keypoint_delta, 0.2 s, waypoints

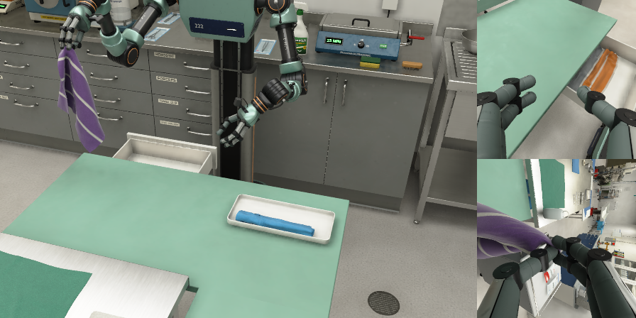R -533 577 1520, -25 50 -83, -14 -86 -48, 0, tips 0 -7 145, 12 2 147, -12 2 145. L -43 882 1487, -75 61 -25, -32 0 95, 51, tips 0 35 146, 12 -34 147, -12 -34 147. Base. Camera 1884, 1 55 84, 100 -1 0

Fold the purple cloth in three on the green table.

R500500500500500500500500500t500524486i500480488m500483491 L500500500501500496498500504t500500500i500500500m500500500 B500500500
